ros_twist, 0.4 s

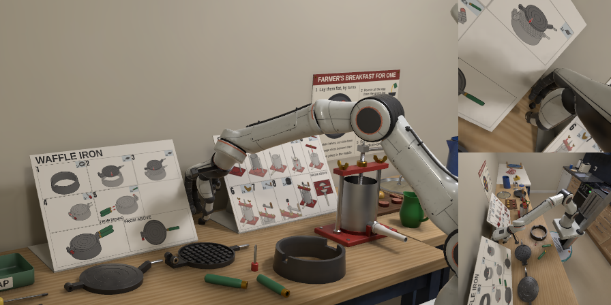R 841 185 57, 14 -14 -98, 99 -5 15, 32, tips 21 40 177, 34 93 178, 9 93 178, -14 57 94, -31 56 85. Base. Camera -680 1251 691, 77 -59 -24, -60 -80 4

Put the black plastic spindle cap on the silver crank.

twist: {linear: {x: 0.074, y: -0.024, z: -0.012}, angular: {x: -0.16, y: 0.27, z: -0.04}}
gripper: {position: 0.032}
thumb: {thumb_x: 0.000, thumb_y: 0.000, thumb_z: 0.000}
index: {index_x: 0.000, index_y: 0.000, index_z: 0.000}
middle: {middle_x: 0.000, middle_y: 0.000, middle_z: 0.000}
ring: {ring_x: 0.000, ring_y: 0.000, ring_z: 0.000}
little: {little_x: 0.000, little_y: 0.000, little_z: 0.000}
cmd_vel: {linear: {x: 0.000, y: 0.000}, angular: {z: 0.000}}
